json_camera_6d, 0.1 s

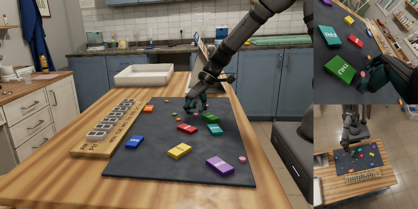R 138 33 810, 6 94 35, -93 18 -33, 13, tips 14 21 91, 14 57 92, 5 36 62. Base. Camera 332, -6 -94 -34
{"arm": {"position": [0.138, 0.033, 0.810], "rotation": [0.372, 0.299, -0.879, -0.926, 0.183, -0.330], "gripper": 0.013, "thumb": [0.014, 0.021, 0.091], "index": [0.014, 0.057, 0.092], "middle": [0.005, 0.036, 0.062]}, "base": [0.000, 0.000, 0.000]}

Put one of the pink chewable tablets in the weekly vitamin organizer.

{"arm": {"position": [0.139, 0.042, 0.813], "rotation": [0.372, 0.292, -0.881, -0.926, 0.183, -0.331], "gripper": 0.010, "thumb": [0.014, 0.022, 0.091], "index": [0.014, 0.052, 0.092], "middle": [0.005, 0.036, 0.062]}, "base": [0.000, 0.000, 0.000]}
